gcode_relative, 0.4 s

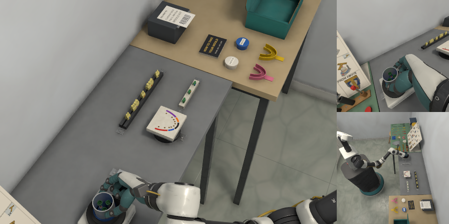R 682 -300 101, 76 12 -64, 16 -99 0, 29, tips 14 17 124, 14 77 125, 7 45 63, -10 43 56, -22 42 51. Base. Camera 610 202 1087, -10 -60 -79, -99 16 0

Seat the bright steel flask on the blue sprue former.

G91 G1 X-1.8 Y-0.6 Z-4.8 A0.4 B-1.0 C0.0 S13.2
